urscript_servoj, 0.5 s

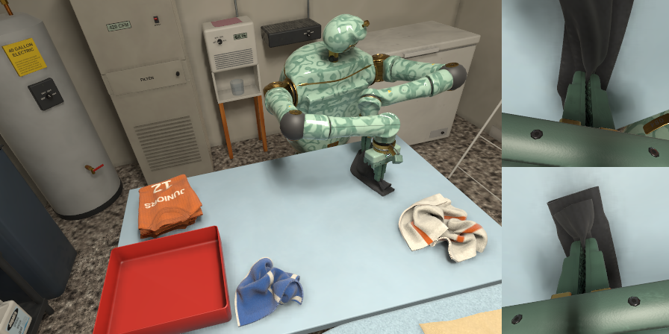R joints 115 19 -100 97 -113 98 44, 523 -47 845, 1 0 -100, 4 -100 0, 4. L joints 115 16 -97 127 123 -98 87, 357 21 844, 0 0 -100, -80 -60 0, 3. Torso joints 177. Base. Camera 1196 -694 1584, -77 22 -60, 35 93 -12
servoj([2.0040, 0.3384, -1.7510, 1.6859, -1.9745, 1.7024, 0.7697]) # right
rq_move(247) # right
servoj([2.0064, 0.2717, -1.6971, 2.2102, 2.1500, -1.7053, 1.5147]) # left
rq_move(247) # left
set_torso([0.177])
set_base([0.000, 0.000, 0.0000])

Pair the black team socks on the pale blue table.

servoj([1.9779, 0.3345, -1.7615, 1.6818, -1.9913, 1.6798, 0.7830]) # right
rq_move(255) # right
servoj([1.9753, 0.2670, -1.7201, 2.2074, 2.1028, -1.6947, 1.5163]) # left
rq_move(254) # left
